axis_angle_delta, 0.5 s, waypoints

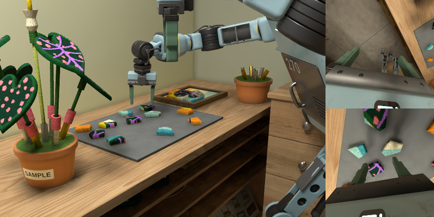R 591 -367 79, 5 0 -100, -100 3 -5, 70. L 512 305 373, -1 0 -100, 0 -100 0, 110. Base. Camera 553 1019 470, -3 -96 -29, -100 4 -2

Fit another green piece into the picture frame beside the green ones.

right position: 3.2 5.0 -1.6; rotation: 0.02 0.24 0.97 9.3
left position: 0.0 0.0 0.0
base: 0.0 0.0 0.0
